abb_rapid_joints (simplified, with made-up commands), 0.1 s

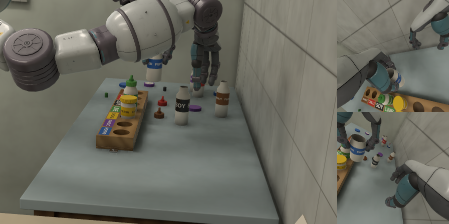R joints 96 19 -50 66 82 -82 -39, 878 -1 218, 0 0 -100, 23 97 0, 64, tips 22 16 154, 34 100 155, 9 100 155. L joints 132 35 -105 114 67 -97 117, 711 100 250, 1 0 -100, -77 -64 0, 40, tips 21 -27 153, 34 -88 154, 9 -88 154. Torso joints 453. Base. Camera 1040 -1432 554, -17 94 -29, 98 20 7
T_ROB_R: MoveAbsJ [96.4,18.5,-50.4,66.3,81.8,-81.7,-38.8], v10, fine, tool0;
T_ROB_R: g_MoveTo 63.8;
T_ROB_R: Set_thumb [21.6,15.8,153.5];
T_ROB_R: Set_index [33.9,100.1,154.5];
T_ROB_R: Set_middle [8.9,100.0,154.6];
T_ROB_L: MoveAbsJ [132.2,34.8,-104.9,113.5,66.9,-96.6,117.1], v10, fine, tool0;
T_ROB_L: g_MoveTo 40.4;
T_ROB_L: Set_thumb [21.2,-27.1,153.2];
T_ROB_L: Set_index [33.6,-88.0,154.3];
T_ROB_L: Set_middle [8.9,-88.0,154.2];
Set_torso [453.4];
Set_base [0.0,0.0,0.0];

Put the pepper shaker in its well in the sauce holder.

T_ROB_R: MoveAbsJ [96.3,18.5,-50.4,66.3,81.8,-81.7,-38.8], v10, fine, tool0;
T_ROB_R: g_MoveTo 64.2;
T_ROB_R: Set_thumb [21.7,15.2,153.5];
T_ROB_R: Set_index [33.9,100.6,154.5];
T_ROB_R: Set_middle [8.9,100.1,154.6];
T_ROB_L: MoveAbsJ [131.6,30.7,-103.5,115.1,67.6,-97.8,119.2], v400, fine, tool0;
T_ROB_L: g_MoveTo 25.4;
T_ROB_L: Set_thumb [22.6,-40.5,150.1];
T_ROB_L: Set_index [33.3,-81.3,152.5];
T_ROB_L: Set_middle [9.1,-81.1,152.3];
Set_base [-0.1,0.0,0.0];
